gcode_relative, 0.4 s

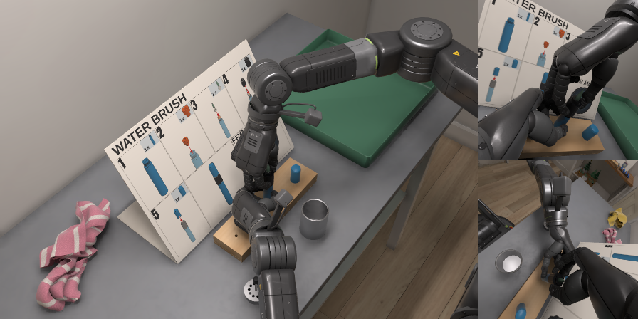R 502 -71 130, -5 -31 -95, -1 95 -31, 19, tips 15 30 124, 24 63 125, 6 65 125, -10 40 59, -21 39 53. L 501 -66 78, 9 -86 -50, -99 -11 0, 8, tips 16 -30 124, 17 -61 126, 6 -45 63, -10 -43 56, -22 -42 51. Camera 132 521 1008, 39 -52 -76, -82 -58 -2

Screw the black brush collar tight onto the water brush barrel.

T1 G91 G1 X1.7 Y-0.9 Z-0.5 A0.3 B0.2 C-47.1 S4.6
T1 M100 (index) 0.0 -1.2 -1.0
T1 M100 (ring) -0.9 1.6 -2.0
T1 M100 (little) -0.3 0.8 -1.1
T2 G91 G1 X0.0 Y-0.4 Z0.0 A0.0 B0.0 C0.0 S0.0
